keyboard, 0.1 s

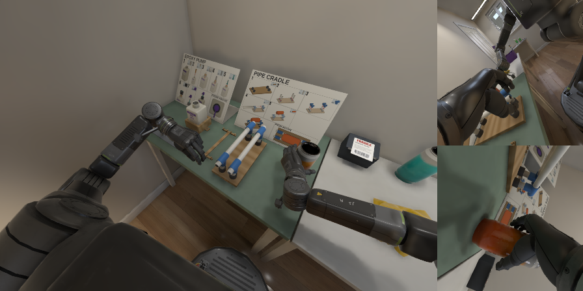R 325 513 365, 83 34 43, -46 0 89, 96, tips 15 -8 124, 21 103 125, 4 103 125, -12 103 122, -27 100 104. L -90 452 335, 43 87 -25, -69 50 52, 32, tips 15 -23 124, 24 -71 125, 6 -71 126, -10 -40 66, -21 -39 59. Base. Head 26 46. Camera 593, -1 75 66, 100 2 0

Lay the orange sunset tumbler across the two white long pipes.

R> x11 thumb 0 5 0 index 0 -5 0 middle 0 -4 0 ring 0 -4 0 little 0 -6 2
